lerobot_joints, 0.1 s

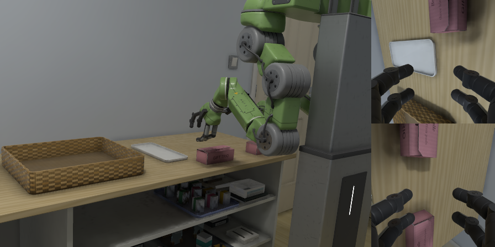R joints -9 -54 53 121 29 -95 28, 415 -143 955, 63 11 -77, 76 13 64, 52, tips 19 -34 146, 18 34 147, -18 34 147, -18 -35 146. L joints -9 -53 44 129 25 -96 35, 396 165 957, 65 -3 -76, -76 4 -65, 52, tips 18 34 147, 18 -34 147, -18 -34 147, -18 34 147. Torso joints 714. Base. Camera -718 1042 1242, 80 -58 -18, -58 -82 6
{"right_j1.pos": -9.0, "right_j2.pos": -54.4, "right_j3.pos": 52.7, "right_j4.pos": 120.6, "right_j5.pos": 28.9, "right_j6.pos": -94.5, "right_j7.pos": 28.0, "right_grip.pos": 41, "right_thumb_x.pos": 18.8, "right_thumb_y.pos": -34.4, "right_thumb_z.pos": 146.3, "right_index_x.pos": 18.4, "right_index_y.pos": 33.9, "right_index_z.pos": 146.7, "right_middle_x.pos": -18.4, "right_middle_y.pos": 34.3, "right_middle_z.pos": 146.5, "right_ring_x.pos": -18.4, "right_ring_y.pos": -34.5, "right_ring_z.pos": 146.2, "left_j1.pos": -9.2, "left_j2.pos": -53.2, "left_j3.pos": 43.8, "left_j4.pos": 129.4, "left_j5.pos": 24.6, "left_j6.pos": -95.8, "left_j7.pos": 34.6, "left_grip.pos": 41, "left_thumb_x.pos": 18.4, "left_thumb_y.pos": 34.2, "left_thumb_z.pos": 146.7, "left_index_x.pos": 18.4, "left_index_y.pos": -34.1, "left_index_z.pos": 146.8, "left_middle_x.pos": -18.4, "left_middle_y.pos": -34.2, "left_middle_z.pos": 146.7, "left_ring_x.pos": -18.4, "left_ring_y.pos": 34.0, "left_ring_z.pos": 146.6, "t1.pos": 713.5, "forward.pos": 0.0, "left.pos": 0.0, "turn_left.pos": 0.0}

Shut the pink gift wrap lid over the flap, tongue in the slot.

{"done": true}
